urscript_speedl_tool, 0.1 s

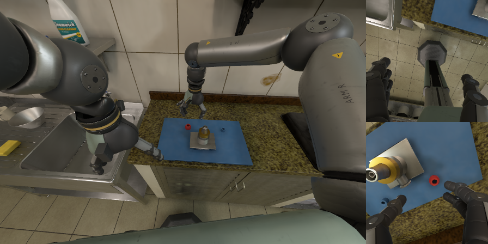R 52 456 473, -1 100 -1, -90 0 44, 69, tips 0 -48 146, 23 40 147, 0 38 147, -23 103 129. L -138 307 145, 0 100 0, 99 0 10, 126, tips 0 76 145, 23 -74 147, 0 -74 147, -23 -74 147. Base. Camera 609, 0 74 67, 100 0 0

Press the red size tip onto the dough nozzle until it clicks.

speedl(in_tool([-0.038, 0.071, 0.180, 0.01, 0.00, -0.46]), a=5) # right
rq_move(139) # right
set_thumb([0.000, 0.024, 0.000]) # right
set_index([0.000, 0.000, 0.000]) # right
set_middle([0.000, 0.000, 0.000]) # right
set_ring([0.000, 0.000, 0.000]) # right
speedl(in_tool([0.000, 0.000, 0.000, 0.00, 0.00, 0.00]), a=5) # left
rq_move(0) # left
set_thumb([0.000, 0.000, 0.000]) # left
set_index([0.000, 0.000, 0.000]) # left
set_middle([0.000, 0.000, 0.000]) # left
set_ring([0.000, 0.000, 0.000]) # left
set_base([0.000, 0.000, 0.00])
